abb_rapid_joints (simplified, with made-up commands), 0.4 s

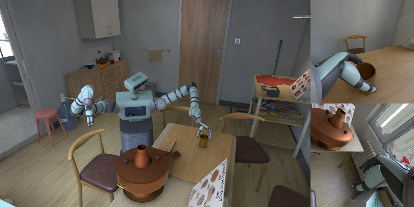R joints 111 72 -34 89 125 -134 86, 620 -278 1053, 0 0 -100, 100 1 0, 41, tips 13 12 104, 18 66 106, 3 66 105. L joints 50 124 -44 117 64 -40 145, 586 484 844, 57 -30 -77, -46 -89 0, 72, tips 13 3 104, 17 -81 105, 4 -82 105. Torso joints 60. Base. Camera 1701 -13 1658, -90 11 -42, 13 99 -1
T_ROB_R: MoveAbsJ [111.2,72.5,-33.8,88.9,124.5,-134.1,85.8], v10, fine, tool0;
T_ROB_R: g_MoveTo 41.4;
T_ROB_R: Set_thumb [12.7,12.2,104.4];
T_ROB_R: Set_index [17.6,66.1,105.5];
T_ROB_R: Set_middle [3.1,66.1,105.3];
T_ROB_L: MoveAbsJ [50.4,124.3,-43.9,116.9,63.5,-39.9,145.0], v10, fine, tool0;
T_ROB_L: g_MoveTo 71.7;
T_ROB_L: Set_thumb [12.6,2.9,104.4];
T_ROB_L: Set_index [17.2,-81.3,105.1];
T_ROB_L: Set_middle [3.6,-81.5,105.1];
Set_torso [59.9];
Set_base [0.0,0.0,0.0];

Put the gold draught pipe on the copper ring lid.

T_ROB_R: g_MoveTo 41.5;
T_ROB_R: Set_thumb [12.6,12.2,104.4];
T_ROB_R: Set_index [17.6,66.2,105.6];
T_ROB_R: Set_middle [3.1,66.3,105.4];
T_ROB_L: MoveAbsJ [50.4,124.1,-44.0,117.0,63.0,-40.0,145.6], v10, fine, tool0;
T_ROB_L: g_MoveTo 64.8;
T_ROB_L: Set_thumb [12.6,-1.1,104.4];
T_ROB_L: Set_index [18.2,-76.3,105.1];
T_ROB_L: Set_middle [3.6,-77.5,105.1];
Set_base [0.1,0.0,0.0];
